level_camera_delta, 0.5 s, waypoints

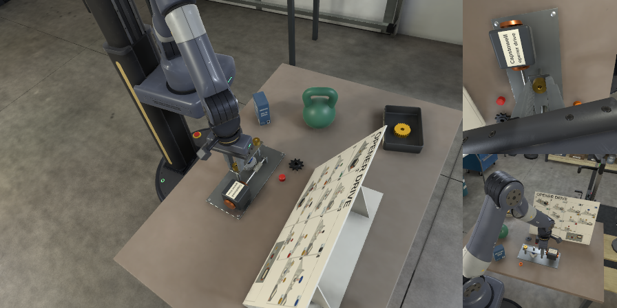R -110 724 541, 0 100 0, -89 0 45, 22. Base. Camera 1541, -13 77 62, 99 17 0

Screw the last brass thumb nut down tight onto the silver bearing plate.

R500500501500627499478 B500500500
